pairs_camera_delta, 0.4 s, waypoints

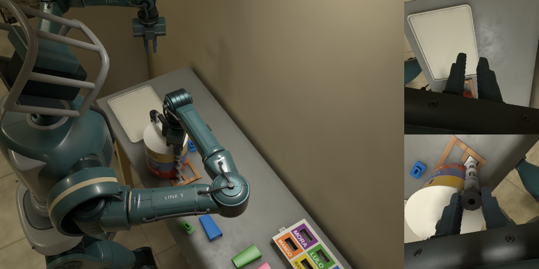R -72 39 1226, -4 60 80, -19 78 -60, 27. L -186 -311 1437, -4 60 80, 99 -9 12, 16. Base. Camera 1214, 4 -60 -80

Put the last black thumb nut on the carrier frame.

R: position x=+0 y=+10 z=+13 grip=-26 | L: position x=+0 y=+0 z=+0
